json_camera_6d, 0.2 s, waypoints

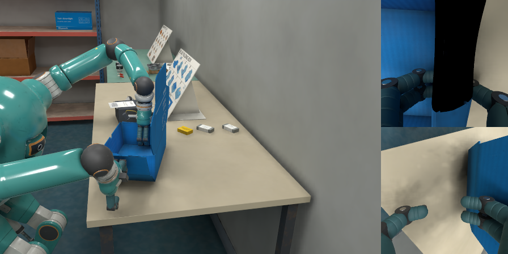R -203 176 981, 2 44 90, 7 -90 43, 44, tips 0 -31 130, 12 29 130, -12 30 130. L -178 68 1362, -3 93 36, 6 -36 93, 5, tips 0 12 127, 12 -10 129, -12 -10 129. Base. Camera 591, 3 -92 -38
{"right": {"position": [-0.203, 0.176, 0.981], "rotation": [-0.997, -0.056, 0.045, 0.070, -0.898, 0.435], "gripper": 0.044, "thumb": [0.000, -0.031, 0.130], "index": [0.012, 0.029, 0.130], "middle": [-0.012, 0.030, 0.130]}, "left": {"position": [-0.178, 0.068, 1.362], "rotation": [-0.998, -0.050, 0.046, 0.061, -0.360, 0.931], "gripper": 0.005, "thumb": [0.000, 0.012, 0.127], "index": [0.012, -0.010, 0.129], "middle": [-0.012, -0.010, 0.129]}, "base": [0.000, 0.000, 0.000]}

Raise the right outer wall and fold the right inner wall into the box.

{"right": {"position": [-0.199, 0.140, 1.007], "rotation": [-0.997, -0.059, 0.043, 0.068, -0.962, 0.265], "gripper": 0.044, "thumb": [0.000, -0.031, 0.130], "index": [0.012, 0.030, 0.131], "middle": [-0.012, 0.030, 0.130]}, "left": {"position": [-0.180, 0.080, 1.369], "rotation": [-0.997, -0.062, 0.042, 0.062, -0.372, 0.926], "gripper": 0.001, "thumb": [0.000, 0.010, 0.128], "index": [0.012, -0.008, 0.129], "middle": [-0.012, -0.009, 0.129]}, "base": [0.000, 0.000, 0.000]}
